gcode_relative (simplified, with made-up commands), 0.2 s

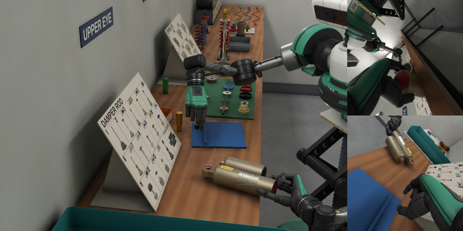R 578 -129 80, 1 0 -100, 28 96 0, 19, tips 15 22 124, 15 69 125, 6 44 74, -10 40 66, -21 39 60. L 521 238 31, 63 -78 0, 78 63 3, 49, tips 15 -14 124, 24 -78 126, 6 -77 126, -10 -43 56, -22 -42 51. Base. Camera 1161 1252 767, -30 -87 -40, -94 33 0

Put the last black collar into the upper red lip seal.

T1 G91 G1 X-11.5 Y-39.8 Z-1.5 A0.0 B0.4 C5.9 S17.3
T1 M100 (thumb) 0.1 -0.1 0.0
T1 M100 (index) 0.2 1.1 0.0
T1 M100 (middle) -0.9 -0.2 -0.5
T1 M100 (ring) 1.4 -0.1 0.0
T1 M100 (little) 0.2 1.0 -0.6
T2 G91 G1 X0.0 Y0.0 Z0.0 A0.0 B0.0 C0.0 S33.6
